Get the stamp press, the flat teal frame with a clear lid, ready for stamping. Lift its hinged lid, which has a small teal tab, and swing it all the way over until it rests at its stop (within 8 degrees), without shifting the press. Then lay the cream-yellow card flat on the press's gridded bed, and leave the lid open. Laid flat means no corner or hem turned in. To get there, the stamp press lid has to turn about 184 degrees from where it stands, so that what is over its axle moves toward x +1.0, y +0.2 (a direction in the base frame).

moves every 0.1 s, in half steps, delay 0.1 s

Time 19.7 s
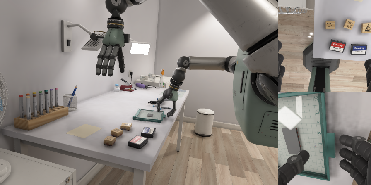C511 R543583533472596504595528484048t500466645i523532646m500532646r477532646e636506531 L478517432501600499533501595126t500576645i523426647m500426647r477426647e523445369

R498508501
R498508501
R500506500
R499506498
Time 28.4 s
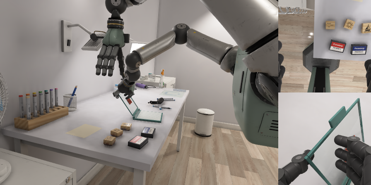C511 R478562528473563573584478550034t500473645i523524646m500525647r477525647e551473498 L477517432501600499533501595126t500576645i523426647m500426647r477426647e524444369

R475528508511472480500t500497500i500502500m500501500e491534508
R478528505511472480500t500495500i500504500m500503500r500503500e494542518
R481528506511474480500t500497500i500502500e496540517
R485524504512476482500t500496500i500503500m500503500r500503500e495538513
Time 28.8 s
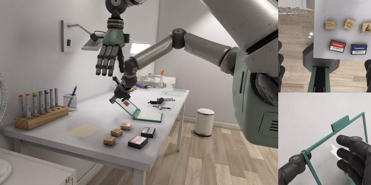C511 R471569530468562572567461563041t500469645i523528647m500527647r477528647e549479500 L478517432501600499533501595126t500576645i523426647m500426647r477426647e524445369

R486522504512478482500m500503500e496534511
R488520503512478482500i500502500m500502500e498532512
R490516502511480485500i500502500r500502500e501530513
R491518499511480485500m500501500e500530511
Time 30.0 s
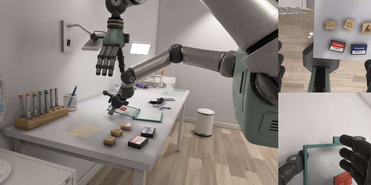C511 R464582532460559570518430569049t500465645i523532647m500532647r477532647e549496507 L478517432501600499533501595126t500576645i523426647m500426647r477426647e524445369

R498506496506492493500t500503500
R500502489502494495500
R498500481
R497498473
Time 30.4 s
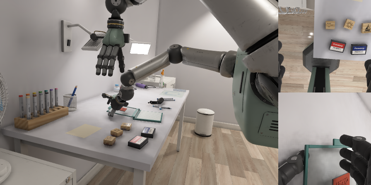C511 R463583531459558570510426567048t500466645i523532647m500532647r477532647e548497506 L477517432501600499533501595126t500576645i523426647m500426647r477426647e524445369

R497496468
R501486467
R506476467t500500499
R515460474t500499500
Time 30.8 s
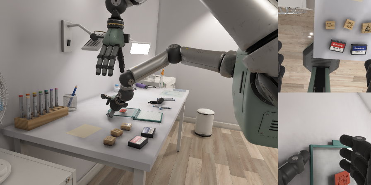C511 R463583525458558570510427567047t500467645i523532647m500532647r477532647e546496503 L477517432501600499533501595126t500576645i523426647m500426647r477426647e524445369

R524448485
R525452493
R518466497
R510480498
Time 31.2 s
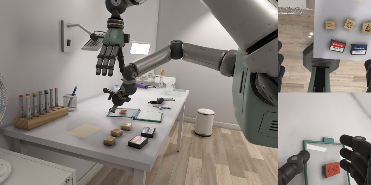C511 R467573522458558570510427567048t500467645i523532647m500532647r477532647e549491505 L478517432501600499533501595126t500576645i523426647m500426647r477426647e524445369

hold
R501498497
hold
Rt500499500r500501500
Rt500493502i500510502m500506502r500511501
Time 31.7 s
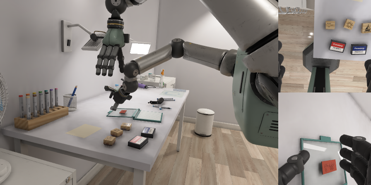C511 R468571522458558570510427567048t500466645i523532647m500532647r477532647e550489505 L477517432501600499533501595126t500576645i523426647m500426647r477426647e524445369

Rt500481504i500530502m500520503r500530501
Rt500467502i500551495m500529502r500549496
Rt500466499i500557483m500535498r500557484
Rt500473497i500542481r500538485
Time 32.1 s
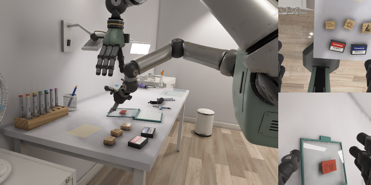C511 R468571522458558570510427567090t500446649i523569648m500554650r477568648e549489505 L478517432501600499533501595126t500576645i523426647m500426647r477426647e524445369

Rt500486497i500522486m500515497r500523485
Rt500492498i500510492r500510492
Rt500495498r500507494
R501496497498502501500t500499499m500499500 L502498495
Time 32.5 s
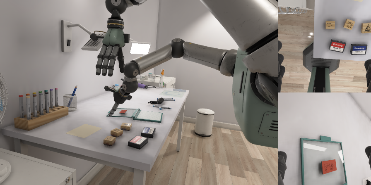C511 R468571522458558570510427567126t500426646i523601631m500574647r477600631e549489505 L478517432501600499533501595126t500576645i523426647m500426647r477426647e524445369

R501496493493506505500t500504499m500495500r500502498 L500498485
R502494488487514510500t500508500m500491500 L498498470
R501492482474526520500t500510499m500490499 L497500447e491486454
R499488478463536526500t500510499m500489499e498488494 L495500428
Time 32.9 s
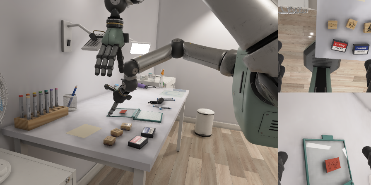C511 R468571520461562568519433572119t500431646i523602629m500567647r477602629e549490505 L477517428501600499533501595126t500576645i523426647m500426647r477426647e523444366

R499486477454546530500t500509499m500490499e503482497 L493498412
R497486473450550535500t500507500m500489500e507482501 L491498404
R498488475447552538500t500506500m500489500e513490510 L491498397
R501488476448552537500t500506500m500489500 L491498397
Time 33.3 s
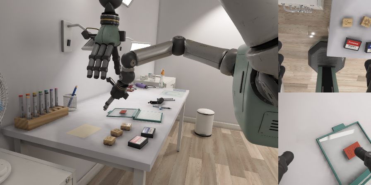C511 R467569515466575556558470575096t500440645i523602629m500554646r477602629e551486505 L475517409501600499533500595126t500576645i523426647m500426647r477426647e521440348

R501490476450552535500t500507499m500488500e519498518 L491498402
R499490478450554535500t500508499m500488500e521496519 L491498402
R499490477450556536500t500508500m500488501e526508526 L492500399
R499492477450556535500t500509500m500488500 L492500399e506508432
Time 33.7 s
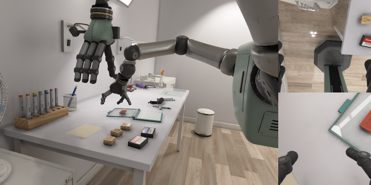C511 R467567510464584540587515548075t500448645i523602629m500540646r477602629e556485510 L473517387501600499533500594126t500576645i523426647m500426647r477426647e522438329

R498490475450556535500t500509500m500495500 L492498410
R498492475451556534500t500509500m500495500 L494498424
R496494476451558534500t500509500 L496498445
R495494474452560531500t500510500 L498498466
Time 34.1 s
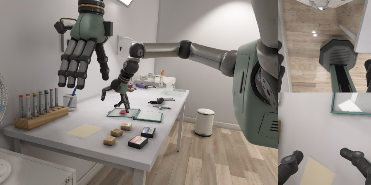C511 R466565504455586524588547496057t500457645i523602629m500532647r477602629e562490517 L471517369501600500533500595126t500576645i523426647m500426647r477426647e524440315

R493494473452562529500t500501500m500498500 L499498483
R492496471453562527500t500505500i500498502m500490498r500498502
R489496470454564524500t500501500i500501500m500500499r500501500e496520502
R487496469455566521500t500505500m500502500e486512493
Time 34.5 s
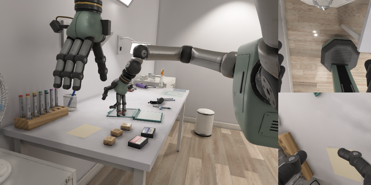C511 R464564498447583517562552441046t500463645i523602630m500527646r477602629e566496520 L471517366501600499533501595126t500576645i523426647m500426647r477426647e525440312

R482496468453568518500t500501500m500503501r500501500
R480500469454568515500t500507499i500498502m500491498r500496503
R479500472455568513500t500501500i500501499m500501500r500499501
R477500473454570513500t500503500r500501499
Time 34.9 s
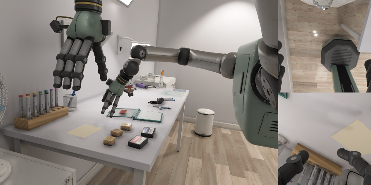C511 R459564491445582516516529406041t500466645i523601631m500525646r477600631e562499518 L471517366501600499533501595126t500576645i523426647m500426647r477426647e525440312

R478502475455568513500
R476502475455566513500
R472502475455568513500
R472506475455570511500e462514468
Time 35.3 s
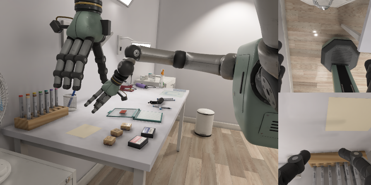C511 R454565486446583516465495406044t500468645i523601630m500530646r477601631e556504514 L471517366501600499533501595126t500576645i523426647m500426647r477426647e525440312

R468506477453570512500
R466506477453568512500
R467508479453568512500
R467508479455566511500
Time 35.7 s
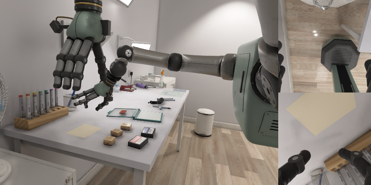C511 R446567481448584514426463444044t500468645i523601630m500530646r477601631e548508507 L471517366501600499533501595126t500576645i523426647m500426647r477426647e525440312

R466512477455568511500
R465518474456564510500
R468532470465552509500
R470542471475538507500
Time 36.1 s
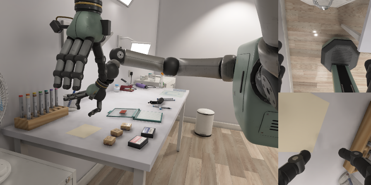C511 R438571476448585511414448500044t500468645i523601630m500530646r477601631e542513500 L471517366501600499533501595126t500576645i523426647m500426647r477426647e525440312

R480538478486520504500
R489528485494508502500
R498512494
hold
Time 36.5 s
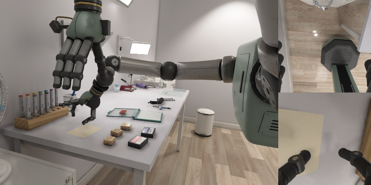C511 R434579471448585510417447517044t500468645i523601630m500530646r477601631e539519494 L470517366501600499533501595126t500576645i523426647m500426647r477426647e525440312

hold
hold
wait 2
R504498500 L504498500
hold
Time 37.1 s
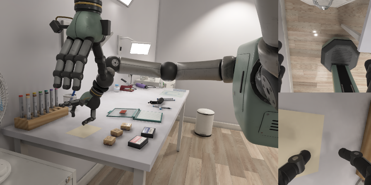C511 R434579471448585510417447516044t500468645i523601630m500530646r477601631e539519494 L471517366501600499533501595126t500576645i523426647m500426647r477426647e525440312

hold
hold
R503502501
R504506500e501498502
R506508499
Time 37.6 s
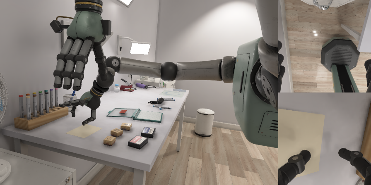C511 R434579471448585510417447516044t500468645i523601630m500530646r477601631e539519494 L471517366501600499533501595126t500576645i523426647m500426647r477426647e525440312

R504506500
R504510500
R504510500
R506508499
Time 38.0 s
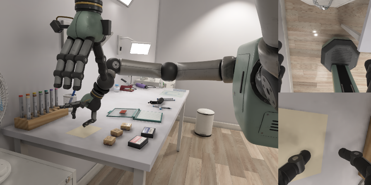C511 R435582471448585510417447516044t500468645i523601630m500530646r477601631e540520495 L471517366501600499533501595126t500576645i523426647m500426647r477426647e525440312

R504508500
R503508501
R502506499
R502506499
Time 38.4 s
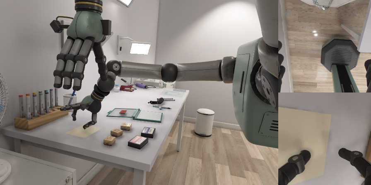C511 R435584471448585510417447516044t500468645i523601630m500530646r477601631e540521495 L471517366501600499533501595126t500576645i523426647m500426647r477426647e525440312

R502506499
R503506501
R504506500
R504508500
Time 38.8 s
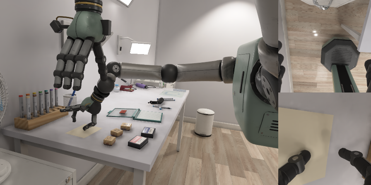C511 R435586471448585510417447516044t500468645i523601630m500530646r477601631e540522495 L471517366501600499533501595126t500576645i523426647m500426647r477426647e525440312

R502510499t500499500
R502496499
Rt500496501
R501496502
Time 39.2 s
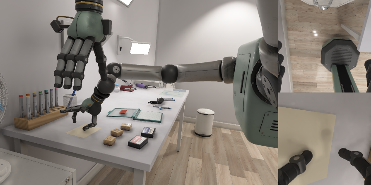C511 R436586471448585510417447516042t500470644i523601631m500530646r477601631e540522495 L471517366501600499533501595126t500576645i523426647m500426647r477426647e525440312

hold
hold
hold
R502500490
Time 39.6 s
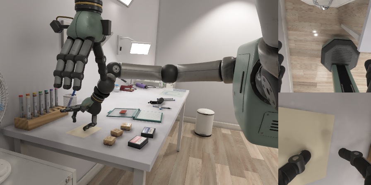C511 R435586471448585510417447516044t500468645i523601631m500530646r477601631e540522495 L471517366501600499533501595126t500576645i523426647m500426647r477426647e525440312

R501502478
R501502452
R502502429
R501502421t500497501
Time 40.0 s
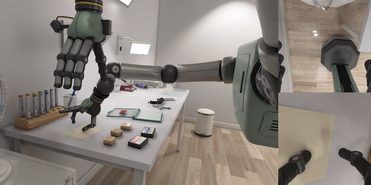C511 R435586466448585510417447517043t500469644i523601631m500530646r477601631e539523492 L471517366501600499533501595126t500576645i523426647m500426647r477426647e525440312

R502500423
R503500431t500496501
R503500436t500496501
R503502446t500496501e483494466
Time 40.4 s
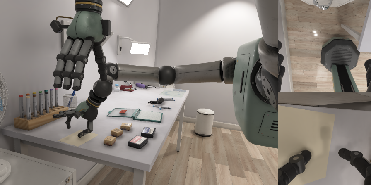C511 R435586450448585510417447516043t500469645i523601631m500530646r477601631e535524484 L471517365501600499533501595126t500576645i523426647m500426647r477426647e525440312

R503502457e488498472
R502500475t500495501e494504481
R501502493e497500493
Rt500495501e499500498
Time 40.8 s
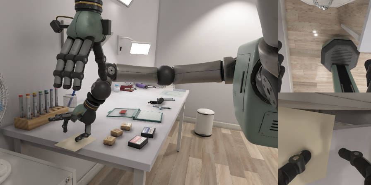C511 R436586441448585510417447516044t500469645i523601630m500530646r477601631e532523478 L471517365501600499533501595126t500576645i523426647m500426647r477426647e525439312

hold
hold
R502488499t500495501
R505476496501500502500t500499500m500499500
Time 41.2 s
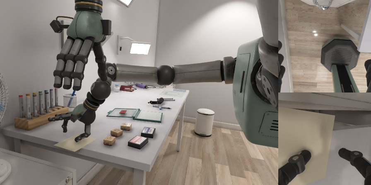C511 R435586441448585510417447517044t500469645i523601630m500530646r477601631e532523478 L471517365501600499533501595126t500576645i523426647m500426647r477426647e525440312

R516470482501502508500t500505500m500496501
R530476463502504514500t500509499
R547488441505506522500t500506499m500496500
R558500427507510527500t500506500m500494500
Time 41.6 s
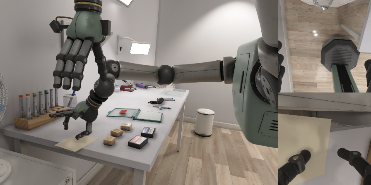C511 R438581437444582511420443517040t500470645i523601630m500528647r477601631e532523479 L471517366501600499533501595126t500576645i523426647m500426647r477426647e525440312

R559512425508510529500t500505500m500494500e497532473
R548522440507508527500t500505499i500501499m500492498r500501499e499534472
R534542464506504524500t500501500m500499500e511550491
R518554490506502519500t500503499m500496499e517542508
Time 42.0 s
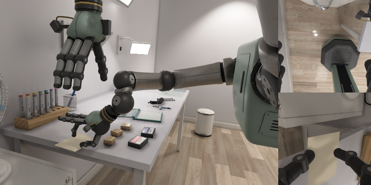C511 R449583422429568520435426519028t500476645i523601631m500521647r477601631e533530475 L471517365501600499533500595126t500576645i523426647m500426647r477426647e525440312

R511548504504500514500t500501500i500502498m500501501r500502498
R505534507502500510500
R503516503i500503497r500503497
hold
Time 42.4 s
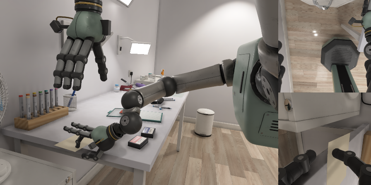C511 R452593421422559523444419517025t500477645i523600631m500520647r477600631e535536477 L471517366501600499533501595126t500576645i523426647m500426647r477426647e525440312

hold
hold
R493496505t500501500i500502498r500502498
R485496506m500498500
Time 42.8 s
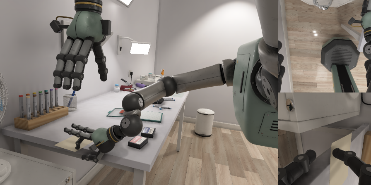C511 R452594421422558523444419517026t500477645i523601631m500520647r477600631e535536478 L471517365501600499533501595126t500576645i523426647m500426647r477426647e525440312

R478496509m500498499
R474498511t500502499i500500499m500494498r500501499
R476496510t500502500i500503497m500498500r500503497
R482496508t500501500i500503497m500498500r500503497
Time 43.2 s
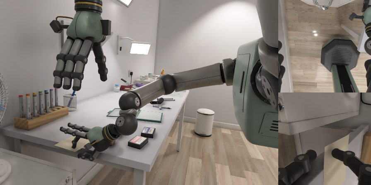C511 R447594423422558523444419517022t500478644i523599632m500518646r477599632e534533478 L471517365501600499533501595126t500576645i523426647m500426647r477426647e525440312

R491494504t500502500i500502498m500497500r500501499
R498490501t500501501i500504496m500499501r500504497e495488498
R503488501t500504501m500496501
R503486501m500496501
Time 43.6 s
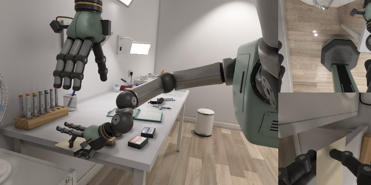C511 R444593424422559522444419517018t500480644i523597634m500515646r477599633e533531477 L471517365501600499533501595126t500576645i523426647m500426647r477426647e525440312

R503488501t500505500m500495500
R503488501t500505500m500494500
R503490501t500506500m500494500
R503490501t500505500m500494500
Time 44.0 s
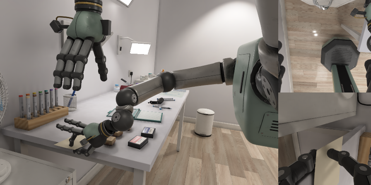C511 R444590424422558522444419517009t500484645i523598634m500511647r477603629e533530477 L471517365501600499533501595126t500576645i523426647m500426647r477426647e525440312

R503488501t500505500m500494500
R503488501t500506500m500494500
R502488499m500493499
R503486501t500506499
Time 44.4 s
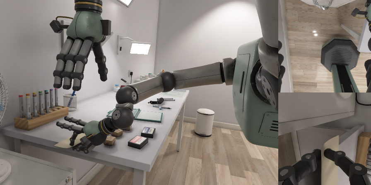C511 R444588424422558522444419517000t500489646i523598634m500506648r477603629e533530478 L471517365501600499533501595126t500576645i523426647m500426647r477426647e525440312

R503478503t500503498
R507466506t500506497i500503497m500490495r500497503
R514444512i500501499r500495504e500490511
R522426521500498500500i500501500r500494505e505486517
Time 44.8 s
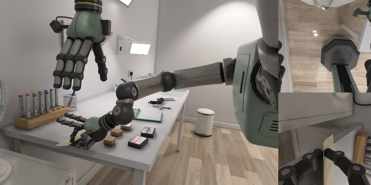C511 R444584424422558522444419517000t500489646i523597634m500505648r477602629e534530478 L471517365501600499533501595126t500576645i523426647m500426647r477426647e525440312

R534424540i500501500m500490496e512490534
R549436558501496497500r500495504e522494551
R562456574501494497500i500499500r500495503e536490574
R567478580501494497500r500496503e545468590
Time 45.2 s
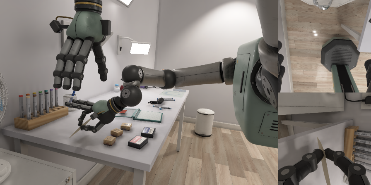C511 R451569432422559520443419515000t500489646i523598634m500505648r477596634e537528486 L471517365501600499533500595126t500576645i523426647m500426647r477426647e525440312

R571490585499494498500r500497502e560450600
R573498584499494498500r500498501e574462603
R573502584498492496500e594486597
R570502583500492496500i500504497e603498589
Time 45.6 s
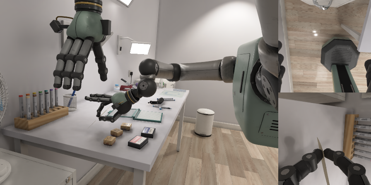C511 R466566450421559516442419512000t500489646i523592638m500505648r477592638e550520507 L471517366501600499533500595126t500576645i523426647m500426647r477426647e525440312

R570498581498492496500e617504580
R572498582499492498500e633508576
R570498581499492498500
R570498581499492498500
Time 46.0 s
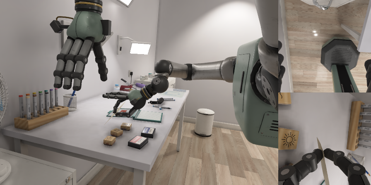C511 R481566468422561511440421509000t500489646i523593637m500505648r477591638e575521525 L471517366501600499533501595126t500576645i523426647m500426647r477426647e525440312

R570498581499492498500
R569498579499492498500
R570498583499492498500
R568498582499494498500
